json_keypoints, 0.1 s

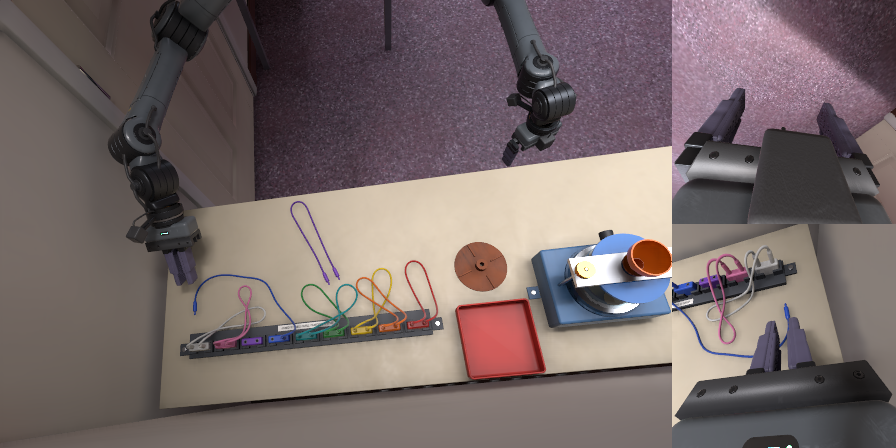R 427 -737 837, 72 -25 -65, -37 -93 -5, 14. L 444 130 629, 0 0 -100, 0 -100 0, 94. Base. Camera 791 -454 1638, -37 5 -93, 43 89 -12
{"right": {"points": [340.8, -707.1, 914.4, 433.4, -721.0, 837.4, 420.8, -753.1, 835.7]}, "left": {"points": [443.9, 130.0, 749.1, 443.8, 72.9, 629.1, 443.8, 186.9, 629.0]}, "base": [0.0, 0.0, 0.000]}

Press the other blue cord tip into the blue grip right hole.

{"right": {"points": [337.8, -708.9, 911.9, 430.1, -722.6, 834.5, 418.9, -755.2, 834.6]}, "left": {"points": [444.8, 130.2, 749.1, 444.8, 73.2, 629.1, 444.8, 187.2, 629.1]}, "base": [0.1, 0.0, 0.000]}
